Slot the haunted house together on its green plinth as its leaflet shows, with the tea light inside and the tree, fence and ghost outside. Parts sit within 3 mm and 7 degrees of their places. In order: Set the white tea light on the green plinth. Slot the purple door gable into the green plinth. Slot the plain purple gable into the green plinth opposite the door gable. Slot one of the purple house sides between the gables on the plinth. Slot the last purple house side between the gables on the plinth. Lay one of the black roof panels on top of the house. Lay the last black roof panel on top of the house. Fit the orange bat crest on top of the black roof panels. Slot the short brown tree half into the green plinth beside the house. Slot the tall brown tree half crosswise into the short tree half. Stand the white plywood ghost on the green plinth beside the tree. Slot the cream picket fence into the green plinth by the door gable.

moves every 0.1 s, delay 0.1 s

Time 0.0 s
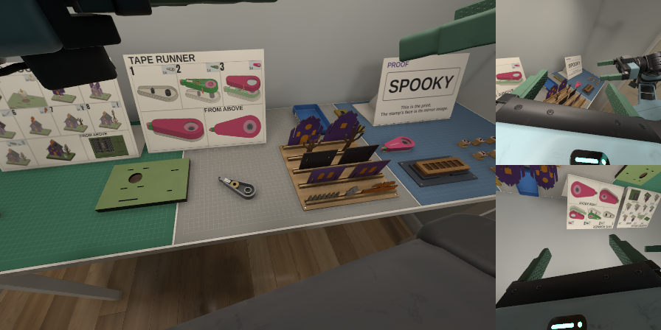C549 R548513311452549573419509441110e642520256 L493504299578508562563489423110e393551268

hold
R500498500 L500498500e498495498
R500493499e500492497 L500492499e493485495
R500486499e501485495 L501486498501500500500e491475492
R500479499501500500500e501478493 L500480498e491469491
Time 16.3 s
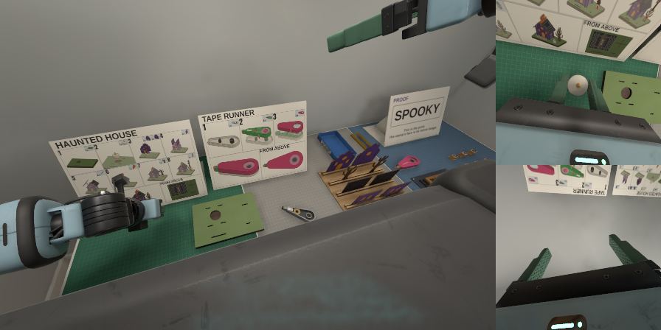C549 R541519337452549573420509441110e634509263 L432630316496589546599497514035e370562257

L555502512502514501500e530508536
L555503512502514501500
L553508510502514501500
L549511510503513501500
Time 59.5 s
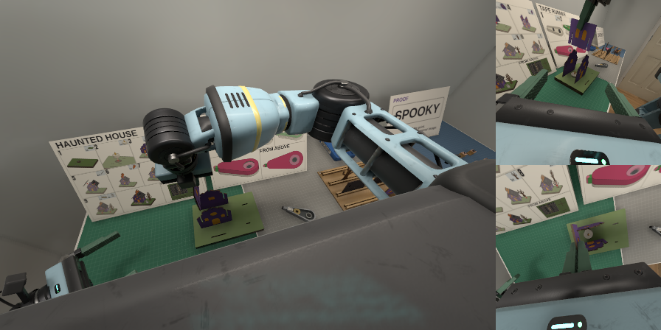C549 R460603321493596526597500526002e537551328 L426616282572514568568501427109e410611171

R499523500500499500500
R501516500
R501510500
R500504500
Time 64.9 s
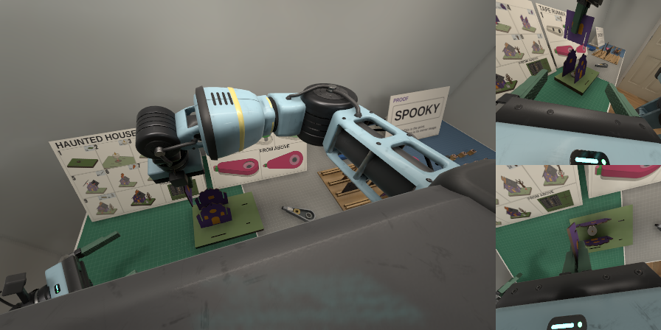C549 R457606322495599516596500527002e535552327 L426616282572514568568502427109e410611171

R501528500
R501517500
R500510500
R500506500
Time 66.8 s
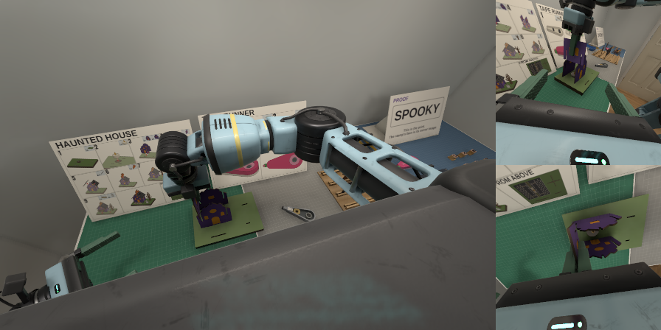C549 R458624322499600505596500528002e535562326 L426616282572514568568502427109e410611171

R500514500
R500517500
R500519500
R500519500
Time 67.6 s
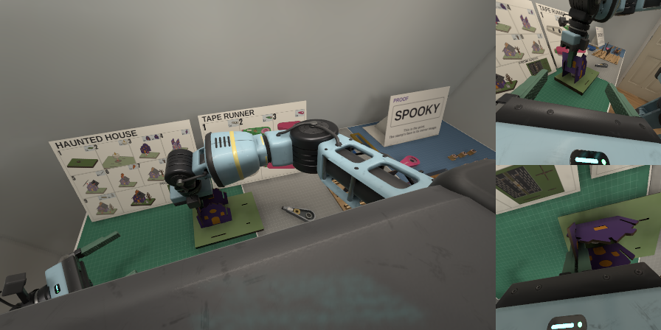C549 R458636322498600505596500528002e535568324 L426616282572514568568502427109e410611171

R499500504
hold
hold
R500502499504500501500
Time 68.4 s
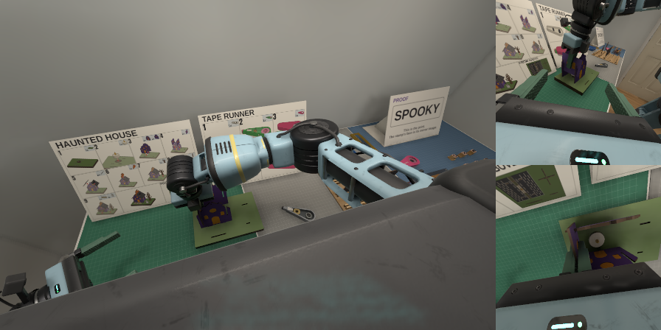C549 R458638323495599514596501528002e535568324 L426616282572514568568502427109e410611171

R500501500501500500500
hold
hold
R501506497
R501512495
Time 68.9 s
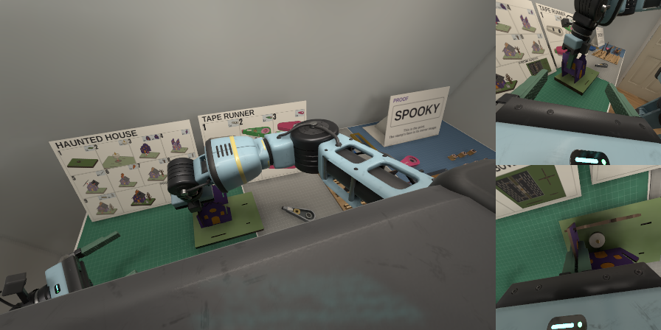C549 R458638322495599515596500528002e535568324 L426616282572514568568502427109e410611171

R501518496
R500515500
R500510500
R500507500
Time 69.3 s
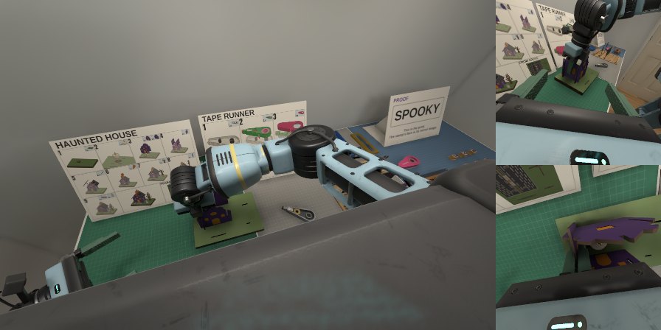C550 R458644321496599515596500528002e535571323 L426616282572514568568501427109e410611171

R500504500
hold
hold
R500502500500501500512
hold
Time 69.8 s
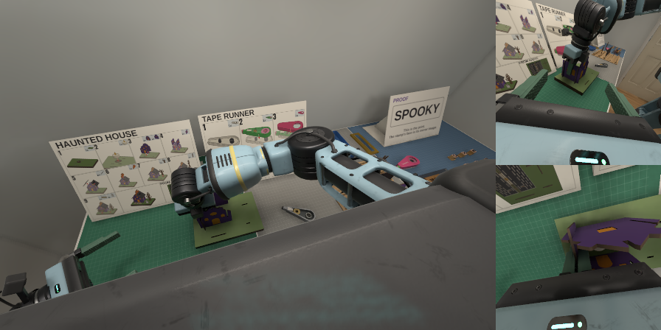C549 R458645322496599515596500527002e535572323 L426616282572514568568502427109e410611171

hold
hold
hold
hold
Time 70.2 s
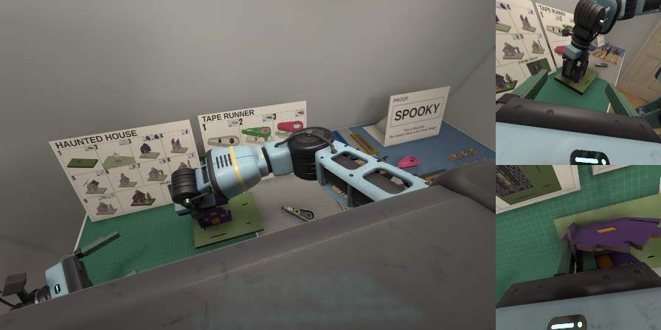C550 R458646321496599515596500527014e535572322 L426616282572514568568501427109e410611171

R501493499
R501482497
R501471496
R501465495
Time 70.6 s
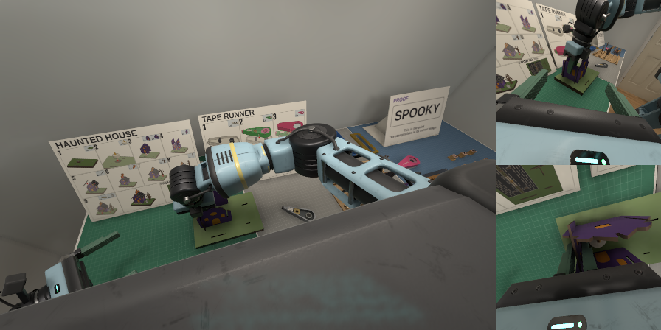C549 R458639320495599515596500527014e536569324 L426616282572514568568502427109e410611171

R503461495
R506459496500501500500
R514459501501503501500e516482508
R525462507503505503500
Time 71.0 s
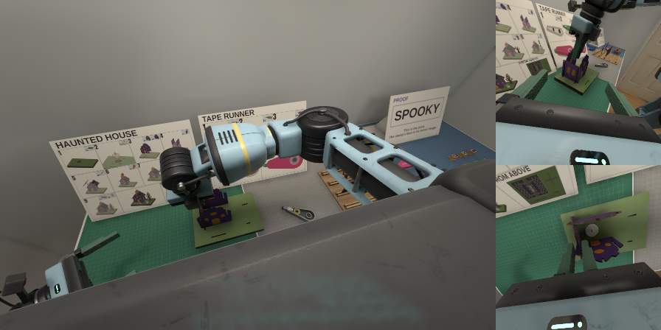C549 R462621319495599516597501525014e540560328 L426616282572514568568502427109e410611171

R535470513504508505503
R542478517504510505500
R546485520504511506503
R548490521504511506500
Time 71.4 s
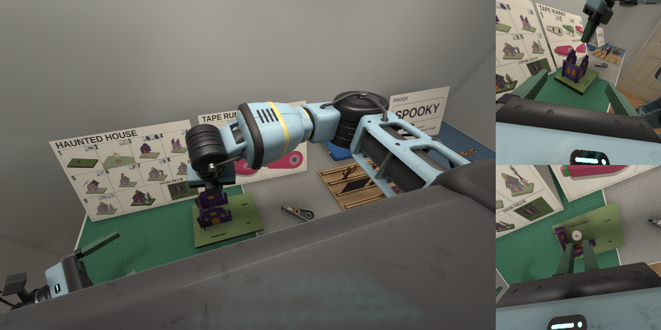C549 R479610326489597524599508512018e560555331 L426616282572514568568502427109e410611171

R549493520504512505500
R550495519504512505500
R550496518503512504504
R551497517502513504500
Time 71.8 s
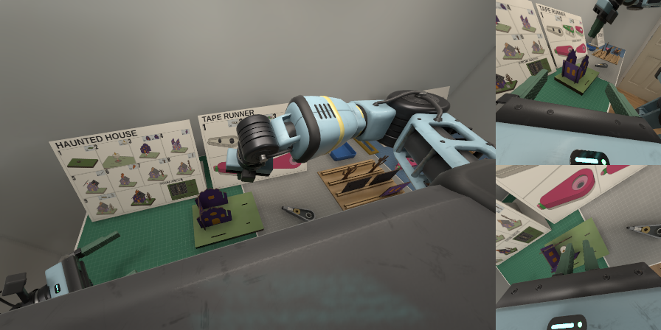C549 R501608335486594531599516494022e585554327 L426616282572514568568502427109e410611171

R551499516502513503500
R553500515502513503500
R553500513501513502504
R553500511500514501500
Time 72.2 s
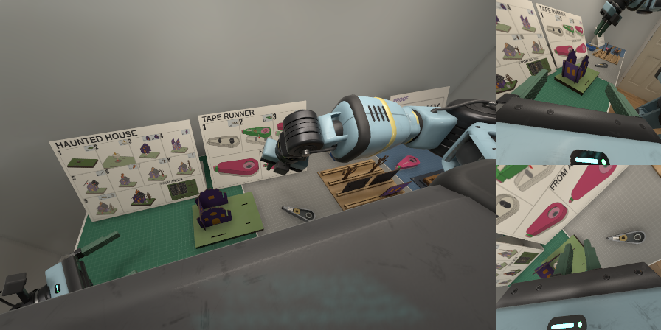C549 R524607341488593536595521475026e608553316 L426616282572514568568502427109e410611171

R553501510500514501500
R553501508500514501500
R555501507500514500500
R555502506499514500500
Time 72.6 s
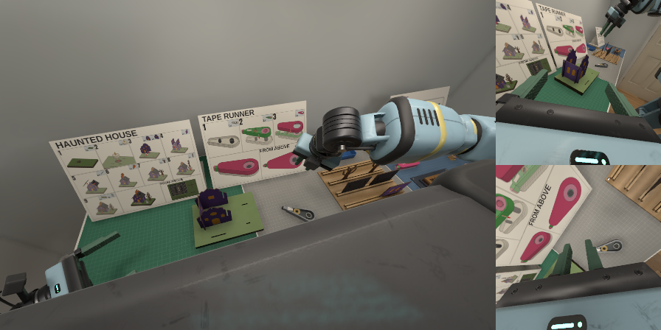C549 R545607345494592538588523458026e621552305 L426616282572514568568502427109e410611171

R554502505499514500500
R555502504499515500500
R555503502498515499500
R555503500497514499500
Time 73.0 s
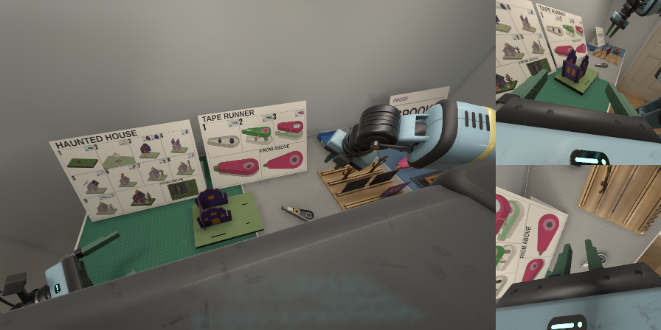C549 R569608347502593536576522439026e633549289 L426616282572514568568502427109e410611171

R555503500497514499500
R555504499497515499500
R555505497496515498500
R554505497495515498500
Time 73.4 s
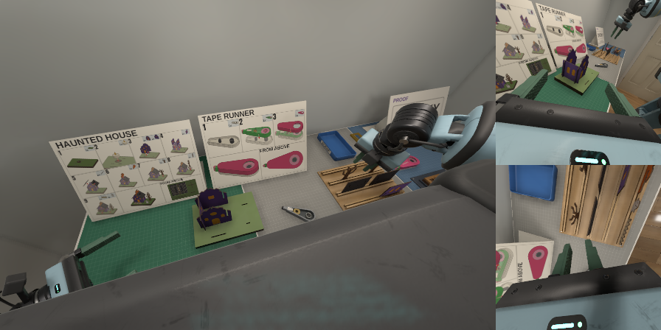C549 R597610347512595529559517421026e640545273 L426616282572514568568502427109e410611171

R554507496495515498500e506500482
R554508496495514498500
R554510496495514498500
R553516496495514497500
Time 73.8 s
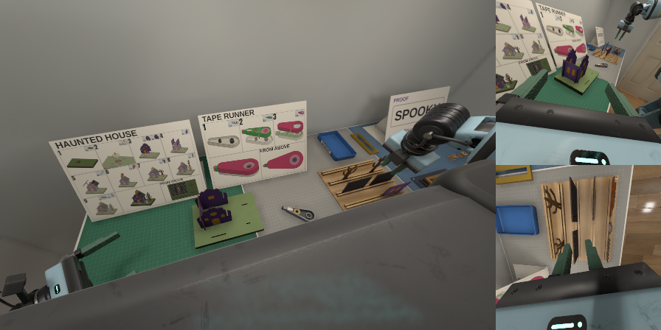C549 R621614345520596518541509409026e642544266 L426616282572514568568502427109e410611171

R545522498496511497500
R534528500497508498500
R524529502
R513525502500502499500
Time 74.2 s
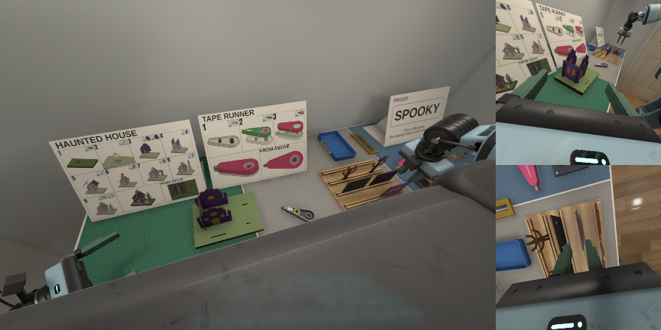C549 R636624344524597511529503404026e641544268 L426616282572514568568502427109e410611171

R505517501
R502510501
hold
R500501500
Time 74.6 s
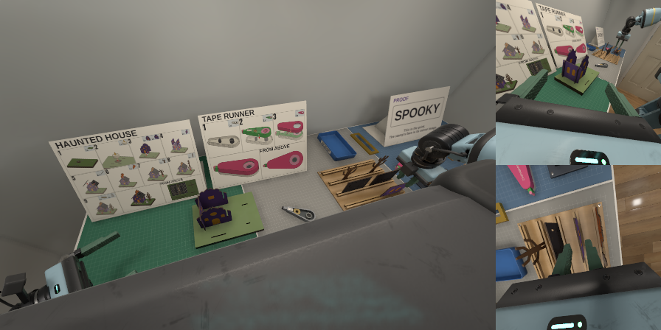C549 R639630345525596511528503404026e641545270 L426616282572514568568502427109e410611171

hold
hold
R503511501
R505521502499500500500
R506524502
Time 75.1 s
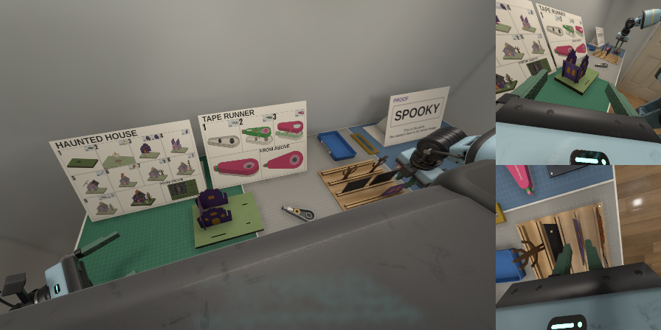C549 R639634345525596510528503404026e640546271 L426616282572514568568502427109e410611171

R506521501
R503512501
hold
hold
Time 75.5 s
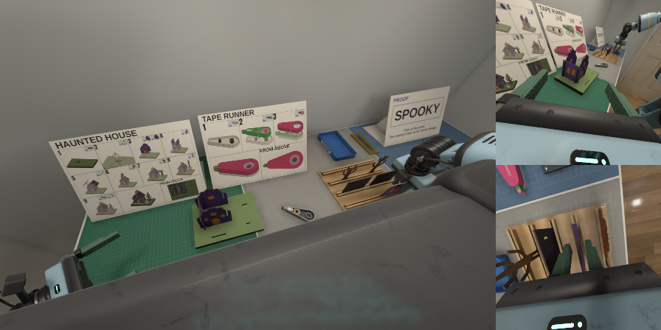C549 R641641346525596510528503404026e639548275 L426616282572514568568502427109e410611171

R500499500500499500474
hold
R500500500
hold
hold
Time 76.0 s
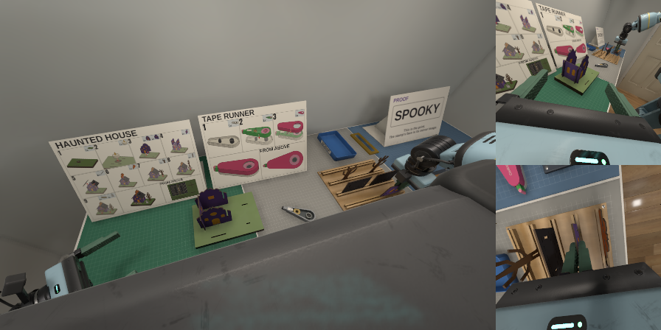C549 R641641346525596510529503404003e639548275 L426616282572514568568502427109e410611171

hold
R500490500
R499479500
R496469500501499500500
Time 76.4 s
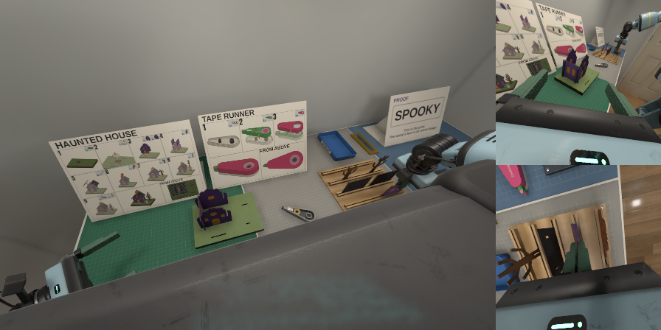C550 R641636346524596510529503404002e640547273 L426616281572514568568501427109e410611171

R492463500501498500500
R482459501502495501500
R471459502503492501500
R462465502503489501500e502501492
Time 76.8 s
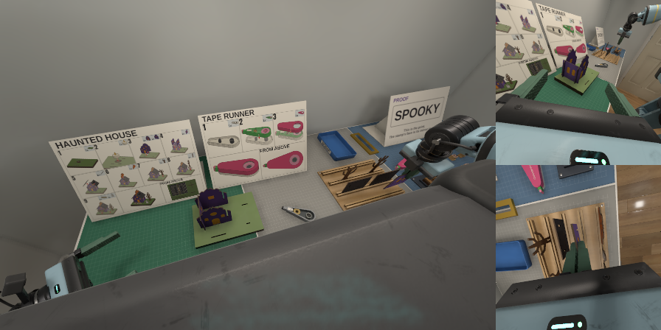C549 R633619346523596516536506407002e641543267 L426616282572514568568502427109e410611171

R456472501504487501500
R452477502505486501500
R450481502504486501500
R448484503503486501500
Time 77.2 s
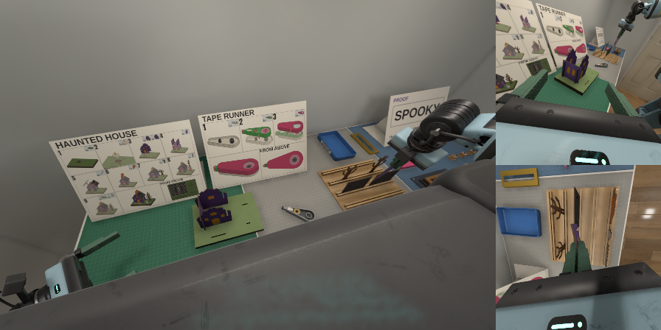C549 R615609347518595525552512415002e642544266 L426616282572514568568502427109e410611171

R446487503503485501500
R446489502503485500500
R447490501502485500500
R446491501502485501500
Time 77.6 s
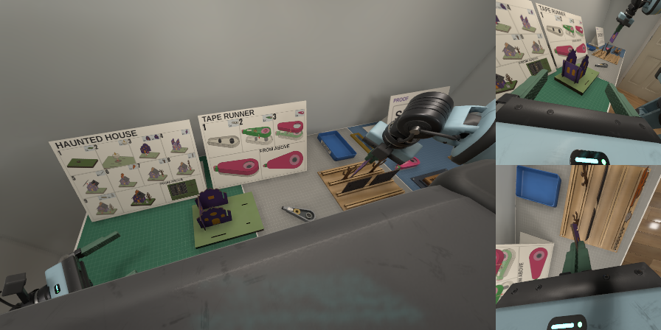C549 R592603347512594533570516430002e640545273 L426616282572514568568501427109e410611171

R446493500501485501500
R446494499501485500500
R445495498500485500500e480503537
R446496497500485500500
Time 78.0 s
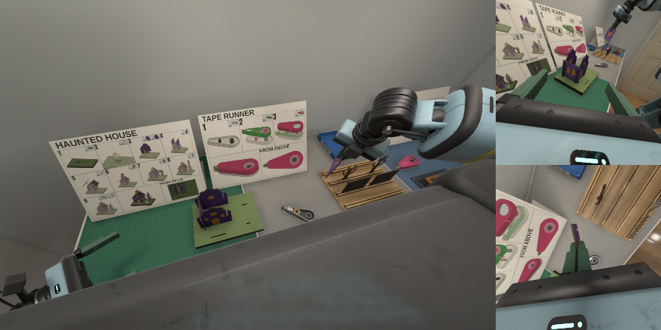C549 R568600347504593536584517448002e634547287 L426616282572514568568502427109e410611171

R445496496500484500500
R445498494500485500500
R446498493500485499500
R446499492499485499500e463501536
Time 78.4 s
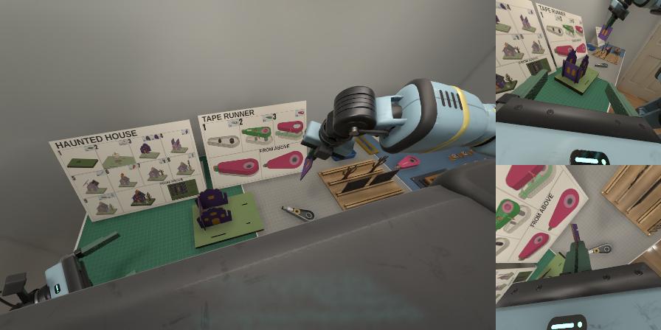C549 R541598344495593536594516471002e619549307 L426616282572514568568502427109e410611171

R447499490499486498500e460499534
R448499488500486498500e457500531
R448500487500486498500
R448502486499486497500
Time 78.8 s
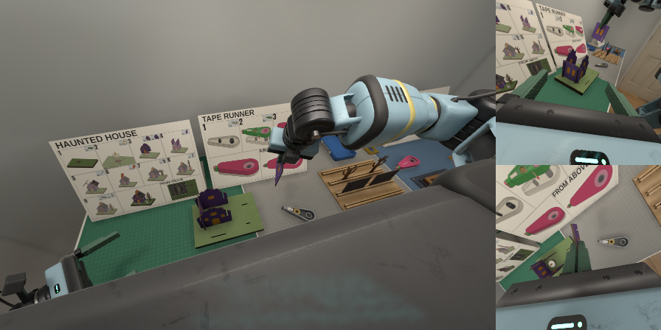C549 R518598339491594533599512492002e600549321 L426616282572514568568501427109e410611171

R447501485498485496500
R448501485498486496500
R450503485498487496500
R451506484498487495500
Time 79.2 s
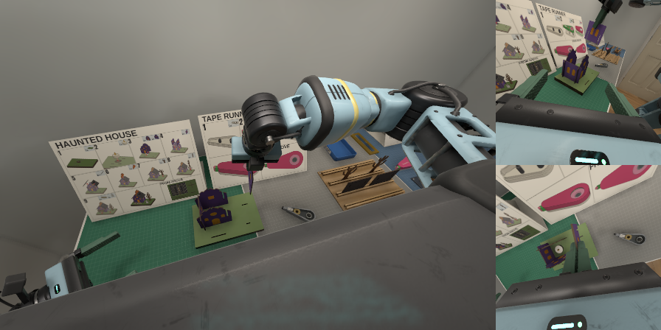C549 R495599333491595529599506513002e576550330 L426616282572514568568502427109e410611171

R454509484498487495500
R465514488499490497500
R478520493499494498500
R490522497
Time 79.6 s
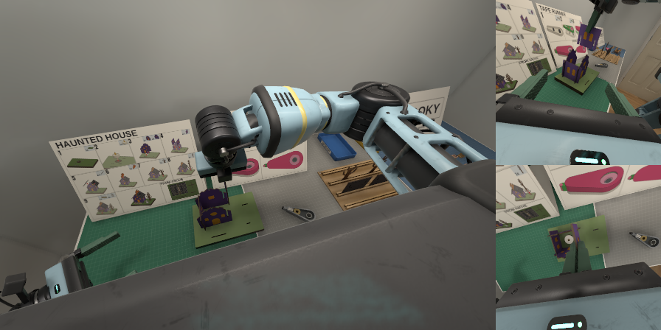C549 R479605327493596525596500527002e559552331 L426616282572514568568501427109e410611171

R497521499
R500515500
R500509500
R500505500
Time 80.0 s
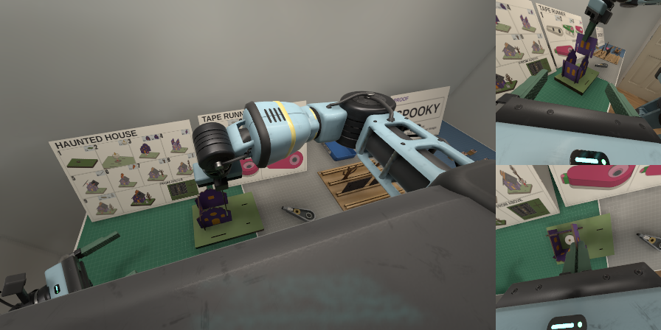C549 R478612327493597525596500528002e558556331 L426616282572514568568502427109e410611171

R500503500
R500501500
hold
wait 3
R500502500
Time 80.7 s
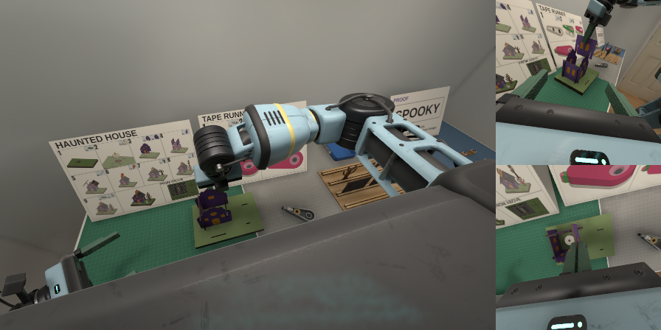C549 R478613327493597525596500528002e557556331 L426616282572514568568502427109e410611171

R500504500501500501500
R500505500
R500505500
R500507500
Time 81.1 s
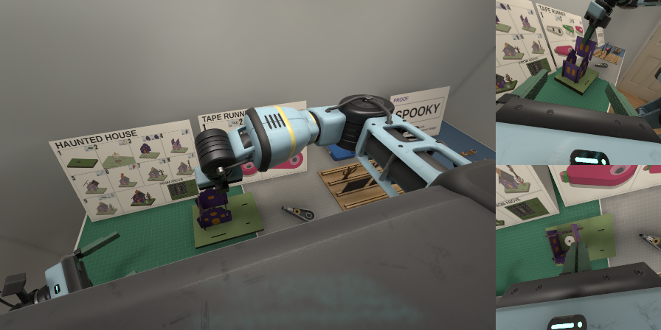C549 R478615327492596526596501528002e558557330 L426616282572514568568502427109e410611171

R500510500
R500514500
R500517500
R500518500
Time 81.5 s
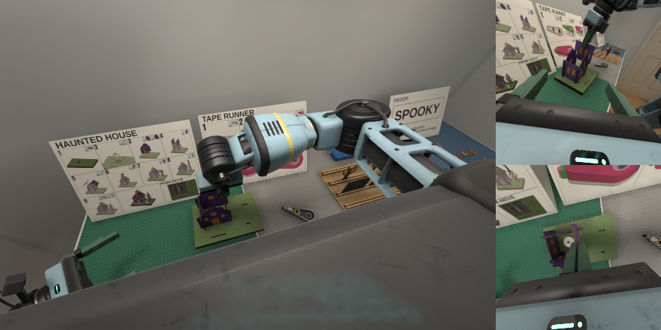C549 R478621327492596526596501528002e558561330 L426616282572514568568501427109e410611171

R500518500
R500519500
R500518500
R501517500
